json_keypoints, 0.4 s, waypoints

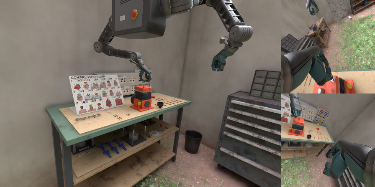R 295 -379 382, 0 1 -100, 65 76 0, 7, tips 17 31 106, 18 62 107, 7 44 74, -10 40 66. L 178 87 252, -1 0 -100, -44 90 0, 3, tips 19 -34 106, 19 -58 107, 7 -45 62, -10 -43 56. Base. Camera -588 -672 425, 67 70 -24, 73 -68 6
{"right": {"points": [295.3, -379.5, 501.8, 286.4, -388.9, 381.7, 303.7, -368.6, 381.8], "thumb": [17.3, 31.3, 105.9], "index": [18.2, 62.2, 107.3], "middle": [6.6, 43.7, 73.9], "ring": [-9.8, 40.4, 65.7]}, "left": {"points": [178.9, 87.1, 372.3, 172.8, 97.0, 252.3, 182.7, 76.8, 252.2], "thumb": [18.5, -33.8, 106.1], "index": [18.7, -57.8, 107.5], "middle": [6.7, -45.0, 62.5], "ring": [-9.8, -42.6, 56.0]}, "base": [0.0, 0.0, 0.000]}

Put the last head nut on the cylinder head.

{"right": {"points": [295.3, -379.7, 501.9, 286.6, -388.9, 381.8, 303.5, -369.0, 381.9], "thumb": [17.4, 31.4, 105.9], "index": [18.2, 61.7, 107.2], "middle": [6.6, 43.7, 73.3], "ring": [-9.9, 40.4, 65.8]}, "left": {"points": [216.0, 97.4, 375.3, 207.6, 103.2, 255.3, 223.6, 91.3, 255.3], "thumb": [18.3, -39.0, 103.5], "index": [19.8, -51.9, 103.9], "middle": [6.7, -45.0, 62.4]}, "base": [-0.1, 0.1, 0.000]}
